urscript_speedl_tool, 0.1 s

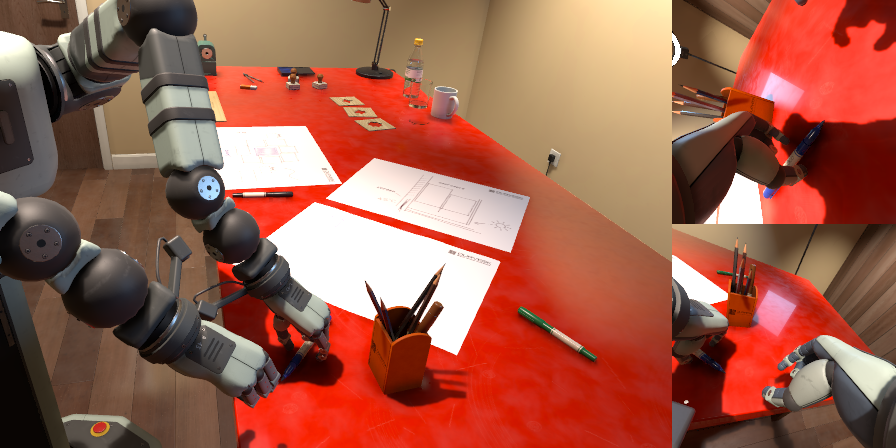R -64 441 403, 15 91 39, 93 0 -37, 17, tips 12 19 104, 13 59 105, 5 37 63, -9 34 56. L -7 510 525, 8 98 20, -93 0 37, 21, tips 12 -16 104, 12 -63 105, 5 -36 62, -8 -34 55. Camera 525, 4 50 87, 100 -7 0

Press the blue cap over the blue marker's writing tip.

speedl(in_tool([0.000, 0.000, 0.000, 0.00, 0.00, 0.00]), a=5) # right
rq_move(203) # right
set_thumb([0.000, 0.000, 0.000]) # right
set_index([0.000, 0.000, 0.000]) # right
set_middle([0.000, 0.000, 0.000]) # right
set_ring([0.000, 0.000, 0.000]) # right
speedl(in_tool([-0.013, -0.001, -0.058, 0.00, 0.00, 0.00]), a=5) # left
rq_move(189) # left
set_thumb([0.000, 0.000, 0.000]) # left
set_index([0.000, 0.000, 0.000]) # left
set_middle([0.000, 0.000, 0.000]) # left
set_ring([0.000, 0.000, 0.000]) # left
